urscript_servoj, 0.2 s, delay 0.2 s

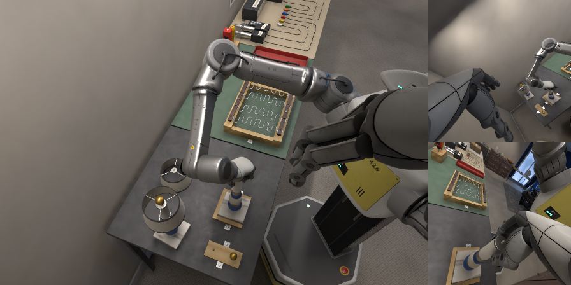R joints 102 49 -105 99 -48 93 38, 452 -137 1040, -1 0 -100, -94 -33 0, 39, tips 14 23 134, 26 78 135, 7 79 135, -11 44 71. L joints 143 56 -62 50 119 -114 6, 485 203 1665, 0 1 -100, -70 71 0, 104, tips 9 10 133, 25 -112 135, 6 -113 135, -11 -113 131. Torso joints 731. Base. Camera 666 278 1915, -17 -55 -82, -95 32 -1
servoj([1.7806, 0.8519, -1.8345, 1.7293, -0.8463, 1.6156, 0.6716]) # right
rq_move(160) # right
set_thumb([0.014, 0.023, 0.134]) # right
set_index([0.026, 0.078, 0.135]) # right
set_middle([0.007, 0.079, 0.135]) # right
set_ring([-0.011, 0.044, 0.071]) # right
servoj([2.4927, 0.9723, -1.0790, 0.8811, 2.0704, -1.9912, 0.1007]) # left
rq_move(0) # left
set_thumb([0.009, 0.010, 0.133]) # left
set_index([0.025, -0.112, 0.135]) # left
set_middle([0.006, -0.113, 0.135]) # left
set_ring([-0.011, -0.113, 0.131]) # left
set_torso([0.731])
set_base([0.000, 0.000, 0.0000])

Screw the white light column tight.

servoj([1.8652, 0.7418, -1.7922, 1.8706, -1.2097, 1.7611, 0.1232]) # right
set_thumb([0.014, 0.024, 0.134]) # right
set_index([0.026, 0.077, 0.135]) # right
servoj([2.4932, 0.9719, -1.0789, 0.8802, 2.0705, -1.9916, 0.1008]) # left
set_base([0.000, 0.000, 0.0006])
